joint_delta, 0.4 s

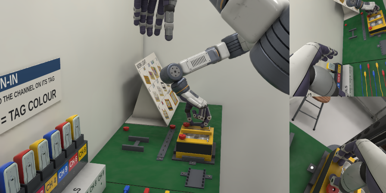R joints 56 52 -81 93 93 -101 -138, 388 -306 88, 0 0 -100, -100 0 0, 26, tips 15 30 123, 24 72 125, 6 71 126, -10 40 66, -22 39 59. L joints 76 68 -41 111 112 -91 -17, 440 270 479, 0 0 -100, -42 91 0, 96, tips 15 12 123, 21 -106 124, 4 -106 125, -13 -107 122, -28 -104 102. Torso joints 762. Base. Camera 307 1038 538, 20 -95 -25, -98 -22 2

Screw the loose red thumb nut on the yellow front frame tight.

R498491500506501501515512t499489502i499501500r500501499l501500500 L500499500498500500499500
